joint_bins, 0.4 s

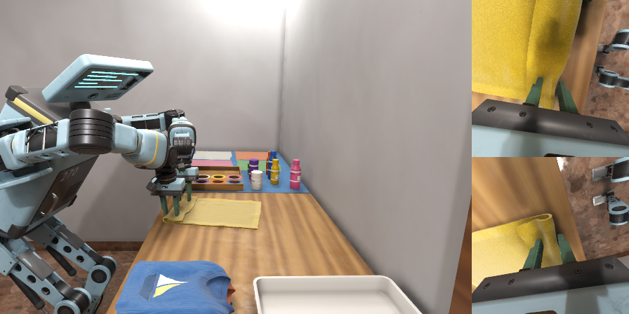R joints 142 25 -117 109 -82 60 -7, 486 -75 22, 6 12 -99, -100 8 -5, 30. L joints 131 28 -105 105 93 -70 -18, 498 71 21, 5 -12 -99, -100 7 -6, 30. Torso joints 304. Base. Camera 775 -1093 455, -6 97 -22, 100 7 2

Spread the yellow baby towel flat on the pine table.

128 128 128 131 127 128 131 39 128 129 128 132 127 128 130 39 128 128 128 128
